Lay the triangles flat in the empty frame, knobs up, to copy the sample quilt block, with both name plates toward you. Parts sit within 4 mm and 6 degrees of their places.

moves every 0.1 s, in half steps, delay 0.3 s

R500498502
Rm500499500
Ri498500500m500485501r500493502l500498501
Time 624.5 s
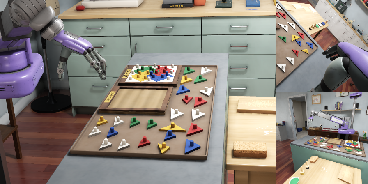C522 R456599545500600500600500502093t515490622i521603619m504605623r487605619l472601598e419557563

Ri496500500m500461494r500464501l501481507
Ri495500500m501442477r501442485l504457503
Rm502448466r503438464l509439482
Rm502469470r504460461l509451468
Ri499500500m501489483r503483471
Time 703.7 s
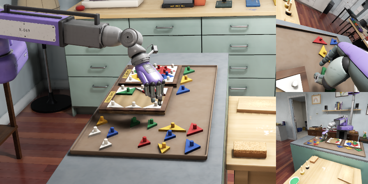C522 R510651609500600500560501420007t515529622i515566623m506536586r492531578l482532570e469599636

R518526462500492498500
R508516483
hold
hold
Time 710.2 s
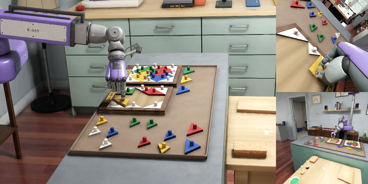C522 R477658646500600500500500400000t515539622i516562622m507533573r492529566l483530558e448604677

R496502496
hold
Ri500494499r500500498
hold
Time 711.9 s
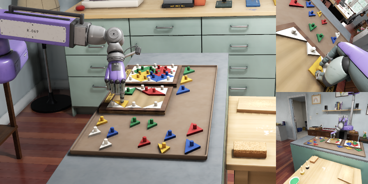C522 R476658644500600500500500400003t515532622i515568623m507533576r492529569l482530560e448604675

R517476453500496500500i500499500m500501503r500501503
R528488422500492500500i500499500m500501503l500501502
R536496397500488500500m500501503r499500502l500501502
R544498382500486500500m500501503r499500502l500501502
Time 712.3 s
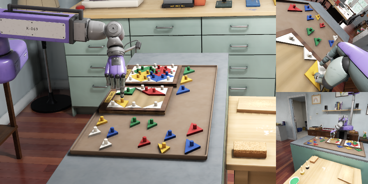C522 R478651640500600500501500400006t515529622i515567623m507534581r492531574l482531566e449599671

R547498372498484498500m500502504l500501502
R547500368498484498500r500500501l500501502
R547500366498484498500l500501502
R549498368498484498500
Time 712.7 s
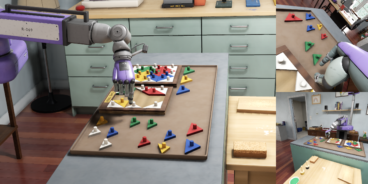C522 R487651616500600501511501401007t515529622i515566623m507535585r491531577l482532568e457598651

R549498366498484498500
R549498366498484500500
R547500370498486500500
R541508383498486498500
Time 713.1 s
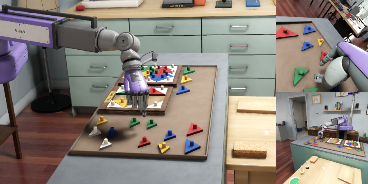C522 R498651588500600501523501403007t515529622i515566623m506536587r491531578l482532570e466599626

R536516403498488498500
R525524432498492498500
R514526455
R506516480498498498500
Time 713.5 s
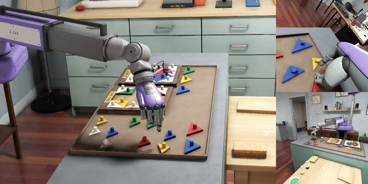C522 R508653563500600501532501405007t515529622i515566623m506536587r491531578l482532570e474600602

hold
hold
R498498502500500500500
R498500502t500502500i500498500
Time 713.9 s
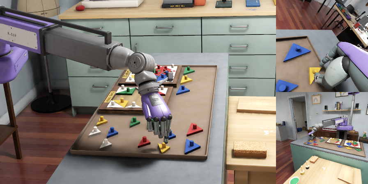C522 R510656557501600500534500406007t515529622i515566623m506536587r491531578l482532570e476604597

R498512502t501505500i501495499
R498524504i501495499
R500522504t500505500i500497500
R500512502t500504500i500502501
Rt500504500
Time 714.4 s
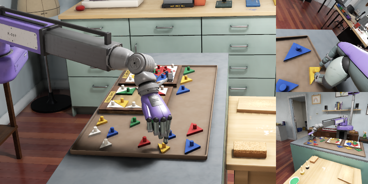C522 R510658558500600500534500406003t515532622i516563622m506536587r491531578l482532570e476606597

Rt500504500i500499500
Rt500505500i501496499
R498500502t500505500
Rt500503498i500497499
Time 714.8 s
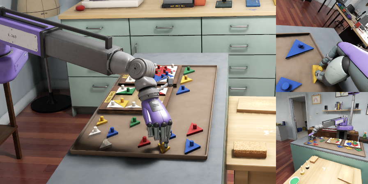C522 R510661558501600500534500406000t515537622i516563622m506536587r491531578l482532570e476608597

R498500500t500508496i500493498m500498496r500499496l501499498
Rl502499496
Rm500498496r500499496
Rt501507497i501494499m500498496r500499496l502499496
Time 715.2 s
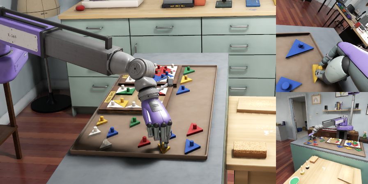C522 R510661558501600500534500406000t515538622i516562622m506537587r491531578l482532570e476608597

Rm500498496r500499496l501499496
R498496502m500498496r500499496
R498488502m500499496r500499496l501500497
R498474502m500499496r500499496
